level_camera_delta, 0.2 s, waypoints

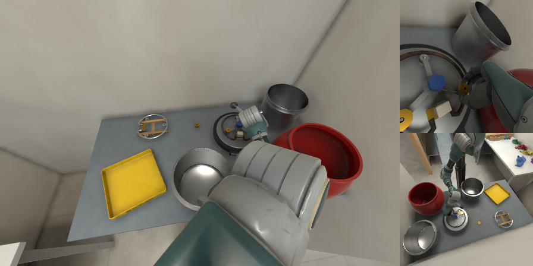R 268 630 438, 1 100 -1, 79 0 61, 19, tips 16 31 124, 23 66 125, 6 64 125, -10 40 63, -21 39 57. Base. Head -48 56. Camera 733, 0 83 56, 100 0 0

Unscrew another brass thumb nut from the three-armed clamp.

R502500500500444501485t501519493i499490497m500490496r500500497l501501498 B500500500 E500500
